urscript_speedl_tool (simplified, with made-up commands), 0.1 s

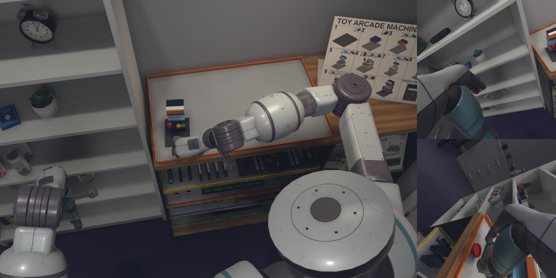R -81 1139 711, -14 84 52, -98 -4 -20, 23, tips 21 28 153, 22 88 155, 9 54 93. L -370 908 406, 0 100 0, 47 0 -88, 119, tips 21 14 152, 30 -130 154, 6 -130 154. Camera 1183, 0 83 55, 100 0 0

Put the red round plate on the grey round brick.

right: speedl(in_tool([0.013, -0.001, 0.020, 0.00, 0.00, 0.00]), a=5)
right: rq_move(220)
right: set_thumb([-0.003, 0.013, 0.000])
right: set_index([0.001, -0.011, 0.000])
right: set_middle([0.000, 0.000, 0.000])
left: speedl(in_tool([0.000, 0.000, 0.000, 0.00, 0.00, 0.00]), a=5)
left: rq_move(0)
left: set_thumb([0.000, 0.000, 0.000])
left: set_index([0.000, 0.000, 0.000])
left: set_middle([0.000, 0.000, 0.000])
